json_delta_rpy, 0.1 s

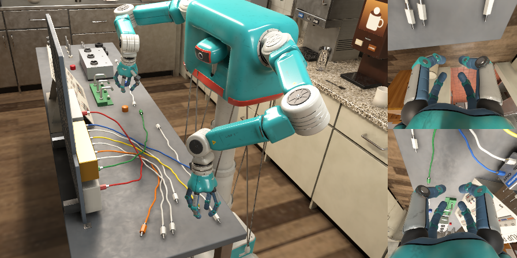R 344 -275 223, 2 -24 -97, 77 -62 16, 37, tips 0 -25 123, 25 0 123, 0 25 123, -25 0 123. L 369 424 132, 4 24 -97, -84 -52 -16, 37, tips 0 25 123, 25 0 123, 0 -25 123, -25 0 123. Base. Camera 811 1052 881, -45 -72 -52, -87 49 6

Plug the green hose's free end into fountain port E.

{"right": {"position": {"x": 0.0, "y": -0.3, "z": 0.4}}, "left": {"position": {"x": 0.6, "y": -0.4, "z": -0.2}}, "base": {"forward": 1.0, "left": 2.4, "turn_left": -3.2}}
